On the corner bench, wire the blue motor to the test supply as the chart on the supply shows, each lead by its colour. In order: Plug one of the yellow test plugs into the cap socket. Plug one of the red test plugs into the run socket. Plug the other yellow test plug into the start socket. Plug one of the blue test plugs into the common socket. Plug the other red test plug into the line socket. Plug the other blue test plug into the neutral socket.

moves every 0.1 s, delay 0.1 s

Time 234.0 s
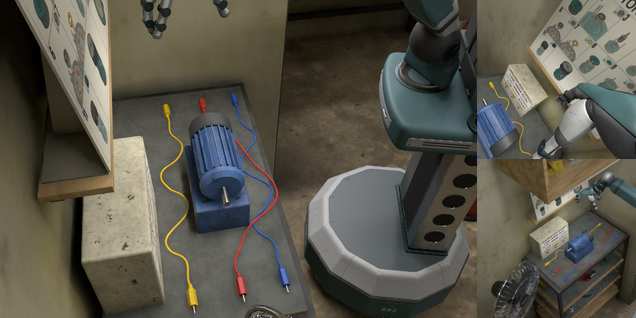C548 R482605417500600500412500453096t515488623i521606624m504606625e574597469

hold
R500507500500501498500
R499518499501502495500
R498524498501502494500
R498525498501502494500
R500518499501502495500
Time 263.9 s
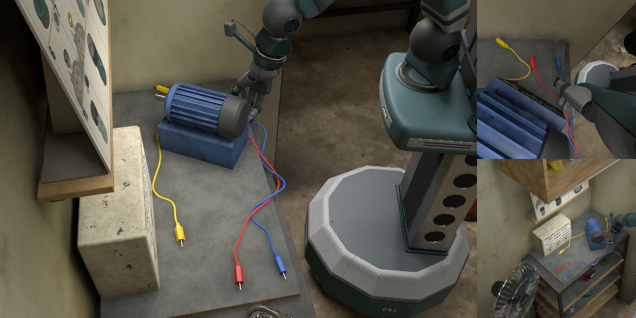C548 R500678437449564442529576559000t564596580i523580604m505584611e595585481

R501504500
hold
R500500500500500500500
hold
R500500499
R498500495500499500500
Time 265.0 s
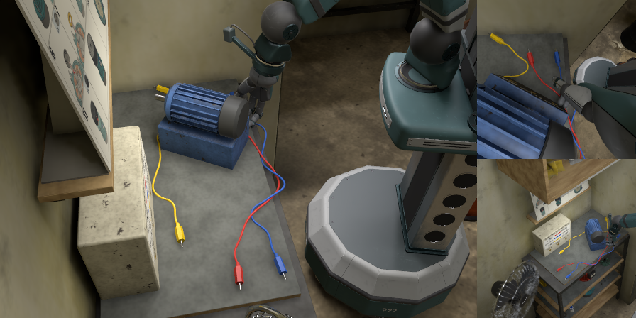C548 R500678434449564443531576558000t564596580i523580604m507590609e593586480

R501499480499498501500m498491502
R502500476m497488503
R501500474499499501500m497486502
R501500473i500497501m496484502
R501500472498500502500m496482501
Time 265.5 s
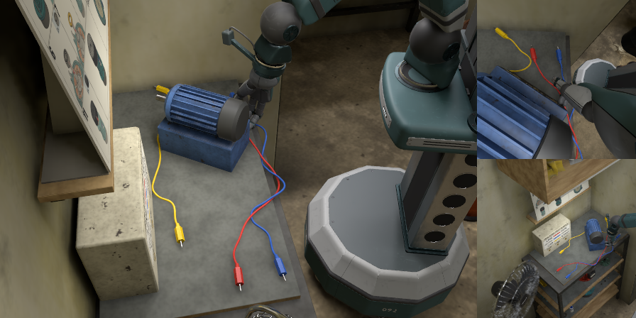C548 R501677429453565441529575560000t564596580i523584605m508594611e592586478

R501500472498500502500i500495500m495480500
R501500472498500502500i499494500m495478499
R500499472498500502500i499494500m495477498
R499498474498500502500i499494500m496477497
R499498475498499502500i500494500m498477496
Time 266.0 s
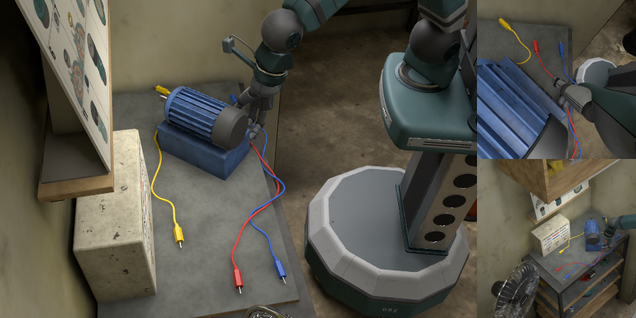C548 R501677423454565440527575560000t564596580i523582605m504589613e591587476

R498497475m499478495
R498496475498499502500
R497496476m501481495
R497497479499499501500
R496496480499499501500m502486496
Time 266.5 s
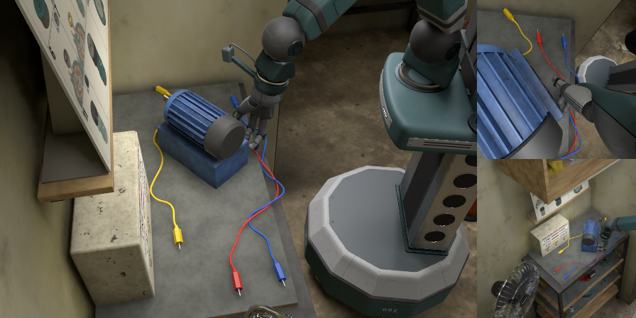C548 R501677416455565438526576560000t564596580i523581605m501580611e589588474

R497496483i500495499m502488496
R498496493m502490496
R500497502499501502500m502492497
R500498505m502496498
Ri499500500m501501501
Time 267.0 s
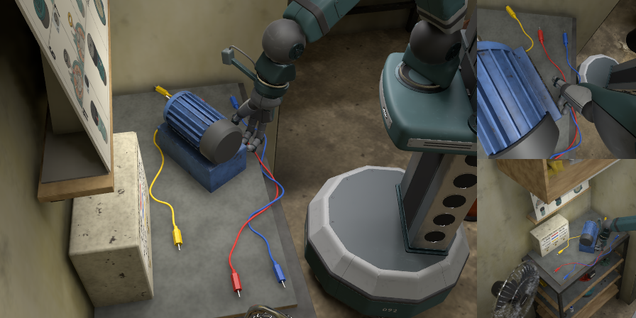C548 R501676414454563438525576559000t564596580i523577604m503571608e589588473

R500500501i500503501m501510503
Ri500504501m501512503
R501500502
R506500506m500505501
R510499511
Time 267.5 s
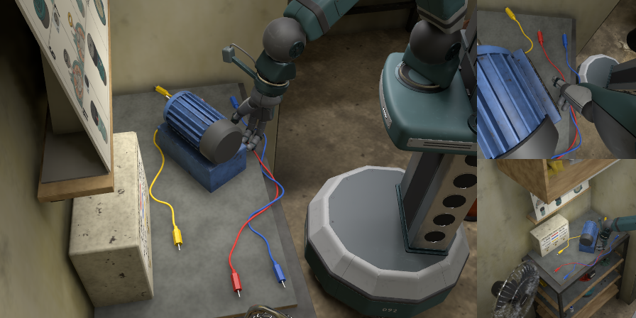C548 R502677415454563438525576559000t564596580i523580605m505583611e590588474

R509497512501496502500
R505496512502491503500
R502497512503487504500
R501496513503485504500
R502495514504484505500
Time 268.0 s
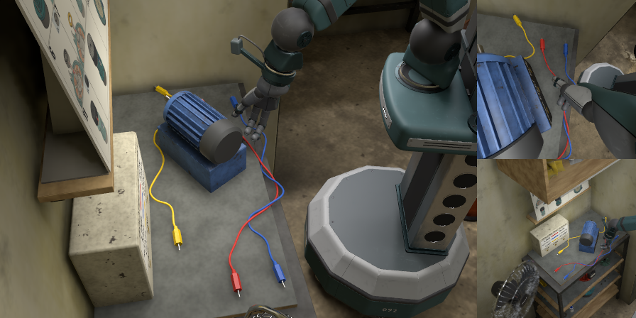C548 R505675422462563433511575565000t564596580i523580605m505584611e595585478

R502495514504484505500
R502496515504484505500
R502495514504484505500
R502495513504486505500
R502496511504487504500
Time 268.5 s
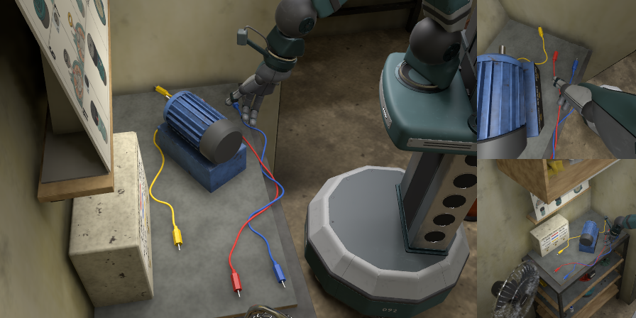C548 R507673428474565429487571570000t564596580i523580605m505584611e599584482

R501498509503490503500
R500498507502493502500
R500498504
hold
R500500500500500500500
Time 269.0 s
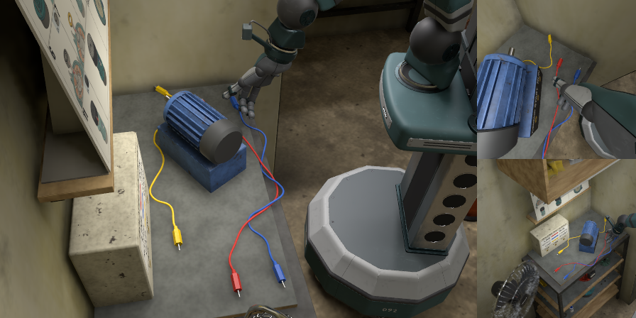C548 R507672431481568429475567570000t564596580i523580605m505584611e601583484

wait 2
Rt507491506i499503506m500496499
Rt512464524i497511516m500481492
Rt495432539i494519518m501468481
Rt458412538i493520510m501467470
Rt443427522i495512503m503479473
Rt458455505i498505500
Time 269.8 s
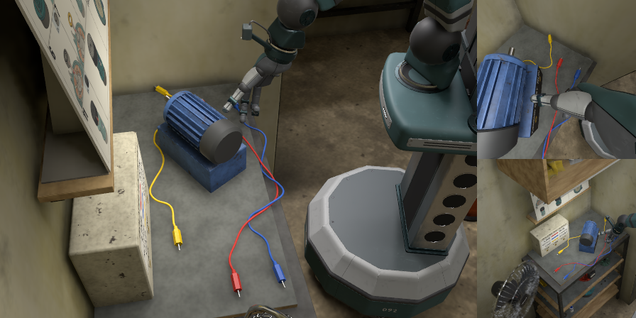C548 R507672431481568429475567570028t563534619i518601624m505553593e601583484

Rt481479497m500497492
Rt491492497
R500500501500499500500t494506500i500494502
R501499503501496501500t496513501i500488502
R501497506502493502500t499514499i500488501
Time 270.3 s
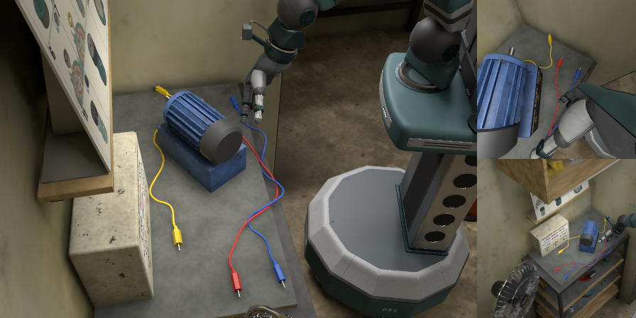C548 R507672431482568429474566570065t516493624i515603625m506543574e602583484

R501496509504489504500t499512493i499489497
R502496512505486505500t500512486i500490491
R502495514506484506500t500511484i500487482
R503494514506483506500t501512488i501489485
R503494514507483505500t501512494i501490491
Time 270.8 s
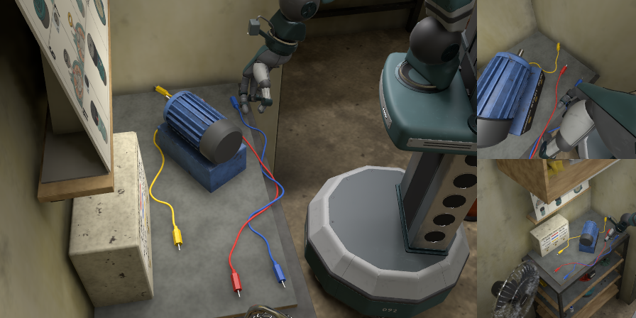C548 R509670437492572432453558566032t516514610i515579612m506543574e605582487

R502494514507483505500t501508498i502490498
R502495514507484506500i501495500
R502495514507484506500t500501500i501495500
R503495514508483505500t500499500
R503494513508483505500t500499500i500498500
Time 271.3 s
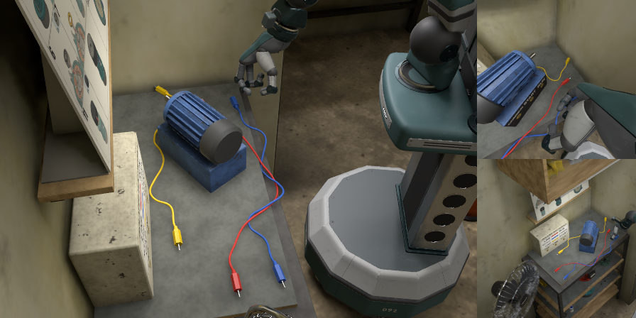C548 R511667444504581441429544555017t517524606i517569608m506543574e610581489

R503494513508484506500t500500499i500498499
R503494513508484506500t500507498i501493497m500500498
R503495513508484505500t500502499i500497499m500500499
R503495512509484505500t501507498i501494498m500500498
R503495512509484505500t500499501i499504502m500500501
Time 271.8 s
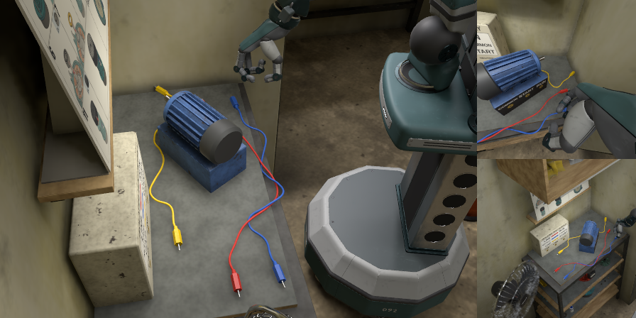C548 R513665451512589456412530536011t517527605i518564606m506543573e614581491

R503495512509484505500
R503495512509484505500
R503495512509484505500
R504495512509484505500
R504495512509484505500
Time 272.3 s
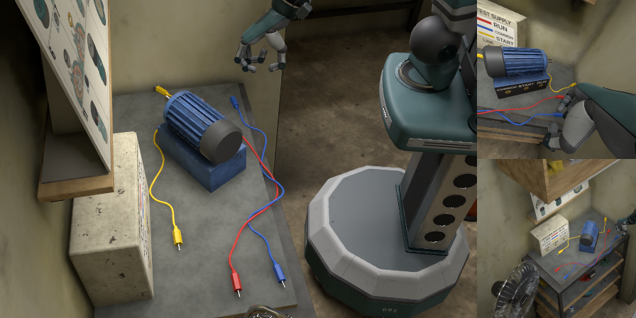C548 R515662458513596475402517513014t517527606i517567608m506543574e619581492

R504495512509485505500
R503496511509486504500
R502497508507489503500
R501498505505493502500
R501498503502497501500
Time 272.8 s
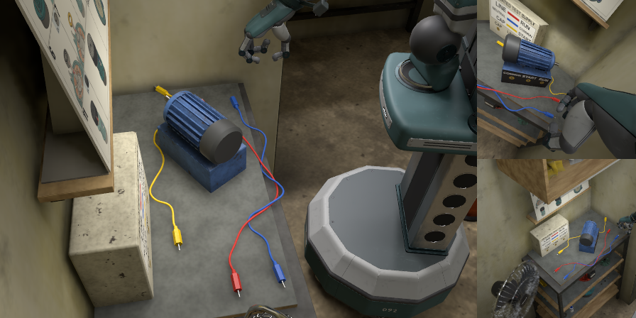C548 R516661463510599491401510492014t517526606i517567608m506543574e622581493

hold
R500500501500500500500
hold
R500500500
B500500506
B500500516
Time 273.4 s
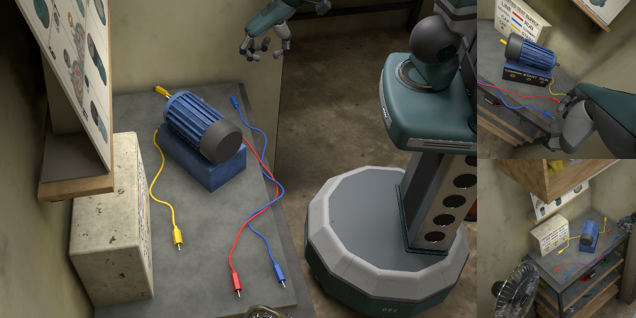C548 R517660464510599494401509489014t517526606i517567608m506543574e622581493

B500500528
R500500499 B500500539
B500500550
B500500559
B500500567
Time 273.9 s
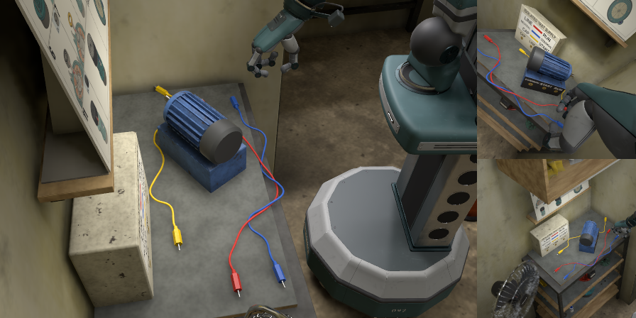C548 R522660446511599495404509474014t517526606i517567608m506543574e622581491

R501500500 B500500573
B500500578
B500500581
B500500583
B500500582
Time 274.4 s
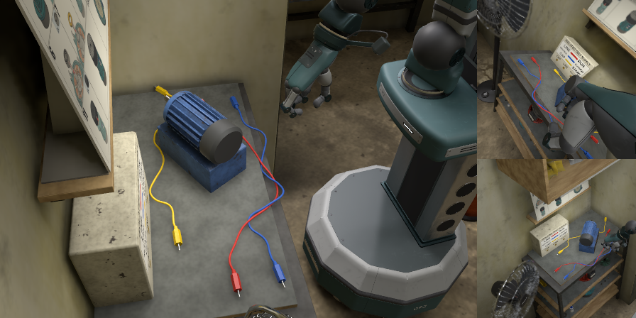C548 R537660420512599498413509451014t517526606i517567608m506543574e622581489

B500500580
B500500576
B500500570
B500500563
B500500555
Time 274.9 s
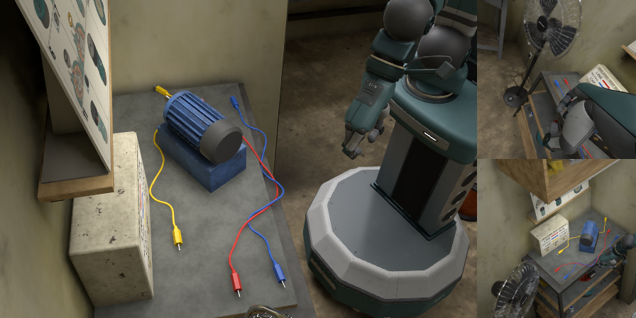C548 R559660397512599501430509429014t517526606i517567608m506543574e623581486

B500500546
B500500535
R499500500 B500500523
B500500511
B506500503
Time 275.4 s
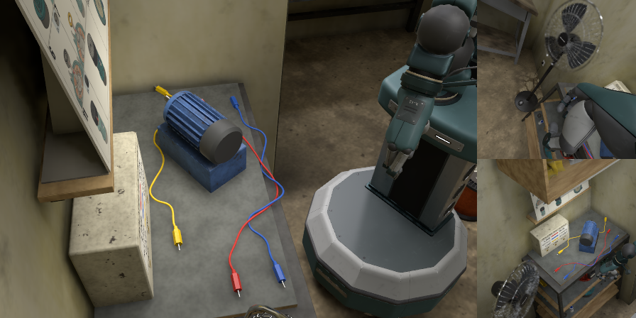C548 R573660388511599503440509420014t517526606i517567608m506543574e624581485

B520500500
B536500500
B546500500
B546500500
B536500500
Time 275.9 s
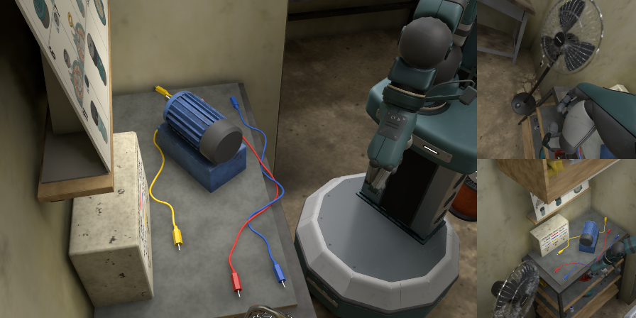C548 R559660376511599503440509420014t517526606i517567608m506543574e611581473

B520500500
hold
hold
R500499501
hold
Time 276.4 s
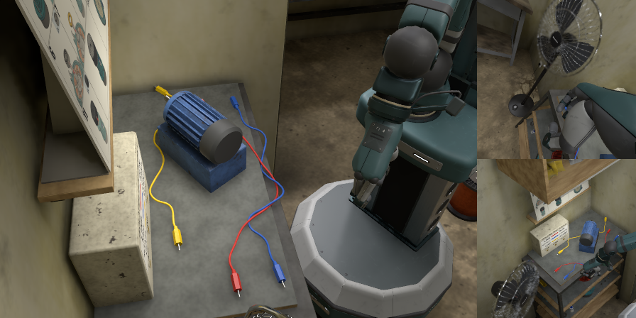C548 R556660373511599503440509420014t517526606i517567608m506543574e607581470

hold
hold
R491503500500501501500
R480506501500503501500
R468509501500505502500
R459511501500506502500
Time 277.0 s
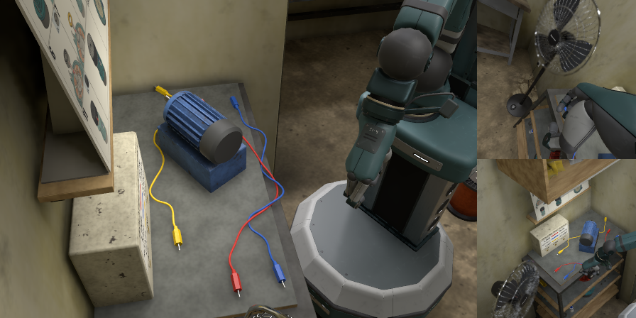C548 R552661373511599502439508422014t517526606i517567608m506543574e606581468

R453513501500506503500
R449514502500506503500
R448515503500506503500
R448515503500506503500
R448514503500505504500
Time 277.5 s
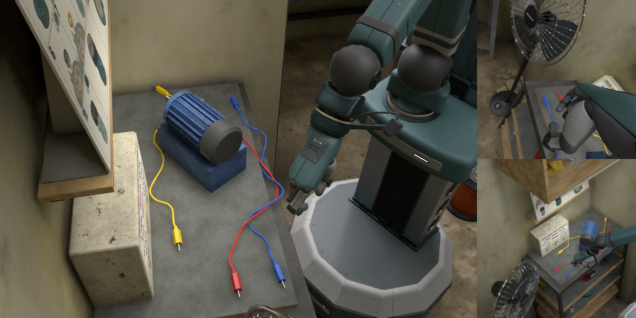C548 R529668373507600502430506429014t517526606i517567608m506543574e597582457

R447514503500504504500
R448514503501504504500
R448515503501504503500
R448514503501503504500
R449514503501503504500
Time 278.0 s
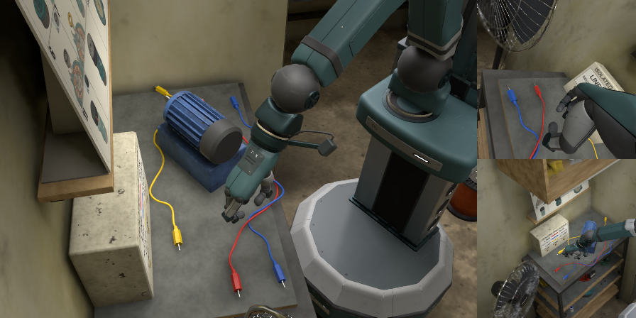C548 R500676374502600503424503435014t517526606i517567608m506543574e579588445

R452513503
R457512502501502503500
R466509502500501503500
R476506502500501502500
R488503501
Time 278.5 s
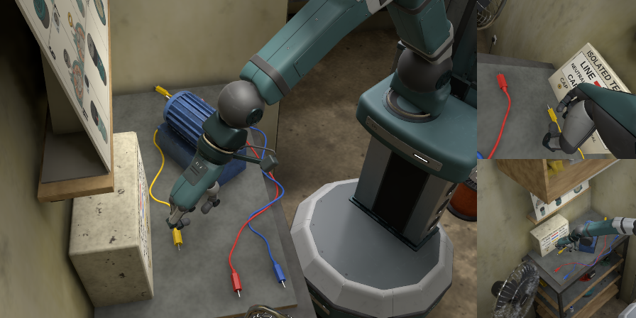C548 R478682375497600505422501438014t517526606i517567608m506543574e566595440

hold
R499500501
hold
hold
hold
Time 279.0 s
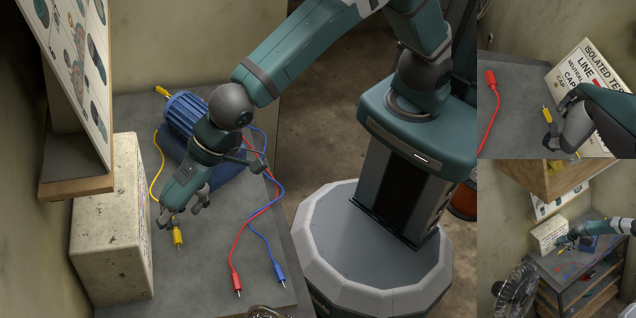C548 R476683376497600505422500438014t517526606i517567608m506543574e566595440

R503498502501501498500t499489502i499512501
R505497503503501494500t498484511i498520515
R506495504505502491500t498481516i498519516
R506494505506502490500t499487513
R504495505505502491500
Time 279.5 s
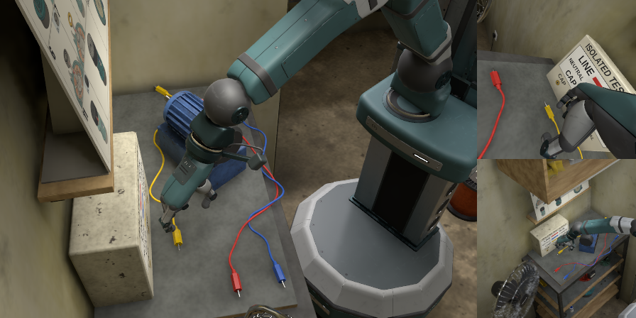C548 R479681377508599510421513440044t515507621i515589623m506543574e565596439

R502496503503502493500
R500498501502502496500
hold
R500500500500500500500
hold
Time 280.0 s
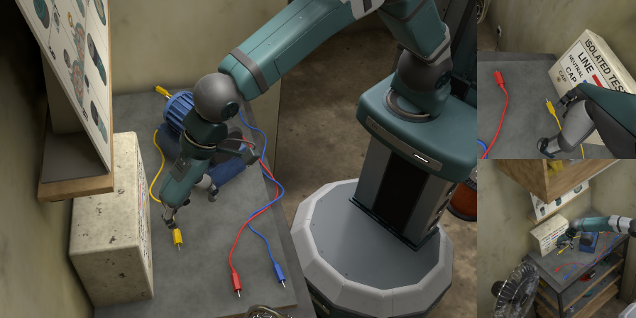C548 R480680378515598513421520442046t515505623i515589624m506543574e563597438

R499501500
R494507499500499500500
R490513498501499500500
R492516498
R497514499500499501500
R503511501
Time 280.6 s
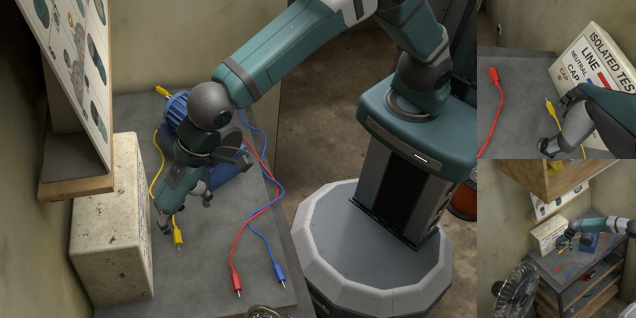C548 R477685378515598514421520442046t515505623i515589624m506543574e560600436

R506508502
R510504503
R514501503500499499500
R513498503
R509495502t500501498
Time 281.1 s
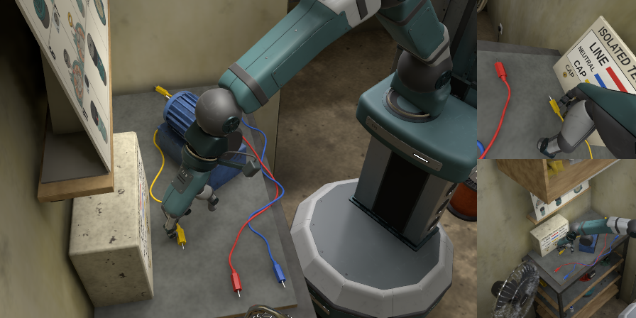C548 R480687379513598514422519441047t515505623i514591624m506543574e562598437

R503491501499502500500t501508492
R498491500497504501500t501511484
R494494500494508502500t500511486
R493497500492512502500t500509491
R493499500490514502500t500509497
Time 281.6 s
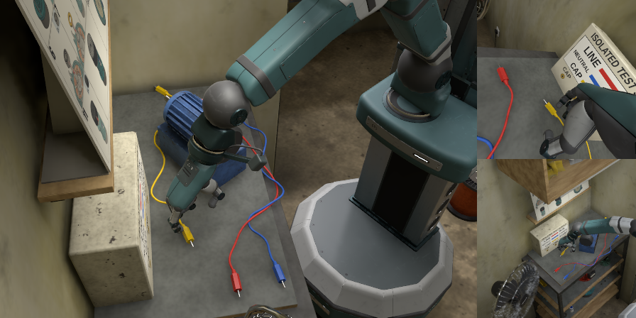C548 R481684379513599509418516445035t516516609i515589624m506543574e565596439

R493500500488514503500t501505499
R493500500488514503500
R493500500489512502500
R494501500491510502500
R496501501494507501500
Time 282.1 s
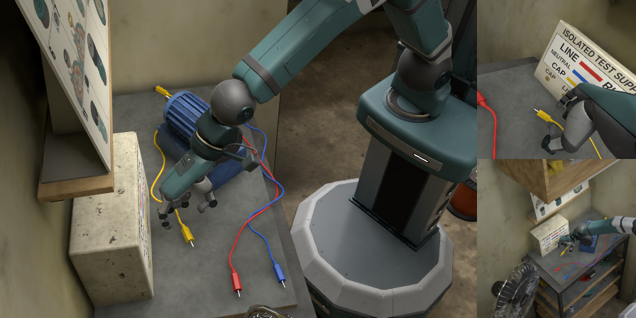C548 R478684378508599487407503464028t517523606i515589624m506543574e566594441

Rt499497500
R499500500499501500500t500502499i501488500m500500499
Rt500499500i500498496m500500501
R500500500t500501500i501491483
Ri501495484m500500501
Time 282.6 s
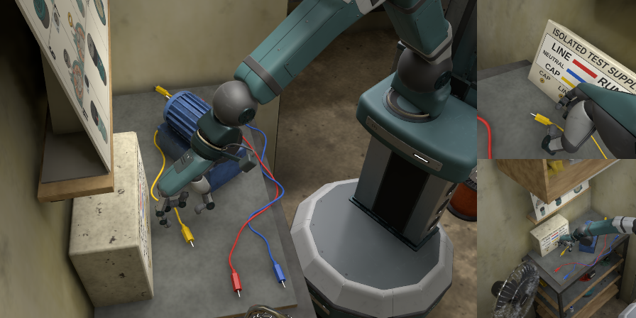C548 R476684378506598481404500471025t517523606i515582622m506543574e567594442

Ri501493489
Ri501491497
Ri500495500
Rt500495500i501495500
Rt500503499i501494498m500500499
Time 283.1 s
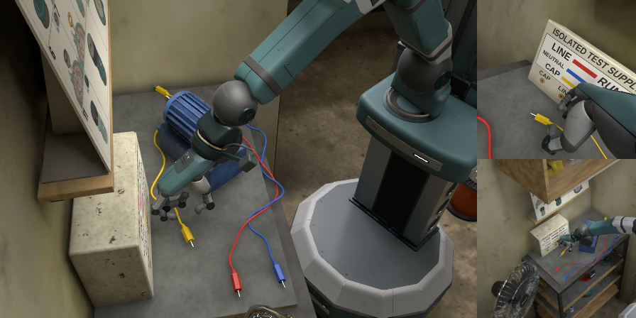C548 R476684378506598481404500470019t517523606i517571608m506543575e567594442

Rt501515495i503484492m500500497
Rt500502500i500499500m500501500
Rt501501500i500499501m500501500
R500503498501498501500t500496503i498507504m500500502
R500508496502496501500i499504502
